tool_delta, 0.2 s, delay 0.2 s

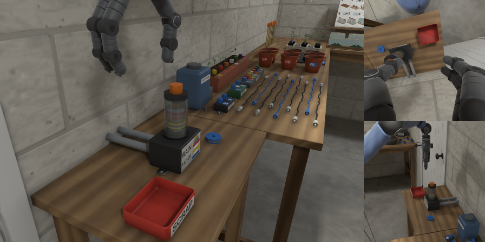R -71 100 478, -1 100 0, -69 -1 -72, 96, tips 0 -65 177, 15 54 178, -15 54 178. Camera 398, 1 42 91, 100 -2 0

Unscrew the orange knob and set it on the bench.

R463405501501500501468t500515500i500481500m500481500
